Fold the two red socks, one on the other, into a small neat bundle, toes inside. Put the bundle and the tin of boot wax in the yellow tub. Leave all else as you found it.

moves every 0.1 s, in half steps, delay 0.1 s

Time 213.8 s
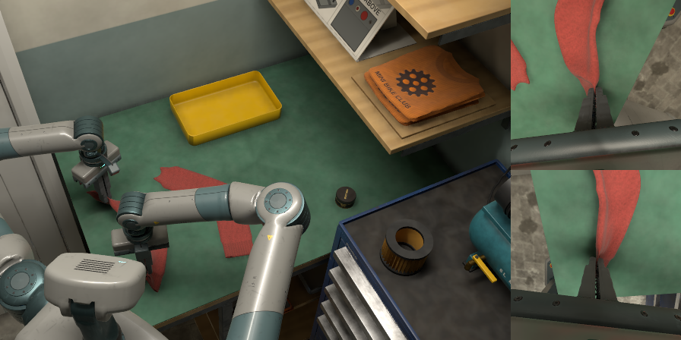C551 R439851445500600500597500524003e520763429 L404851501500600500439499421003e323786477

R589408554500460500500 L580408550500530500500e585456553
R594416557500462500500 L584414550502528501500
R599424558500466500500 L589422554502524501500
R605436563500470500500 L594436557503520500500
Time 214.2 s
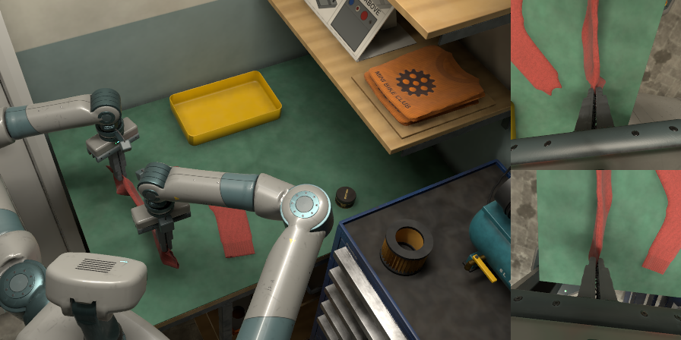C551 R452836453499600500590501544003e532758423 L416836509499600499426498433003e336779486

R612452567501476498500 L599452561501514498500
R615468570501480498500 L602468563e607476540
R618484572501486498500 L604484564
R618494572501490498500 L604494564503498500500
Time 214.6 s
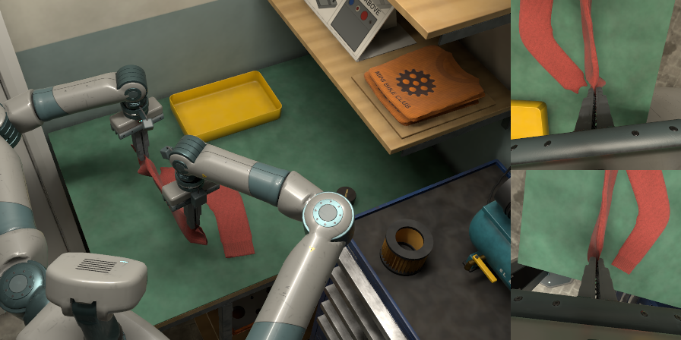C551 R470827465499600500582501557003e542758418 L432827519499600499420499440003e353774493

R619502570501492498500 L606500566503496500500
R618504572 L606504566503494500500
R618506572501494498500 L606506566503494500500e625496518
R620506573 L606506566503494500500e631496513
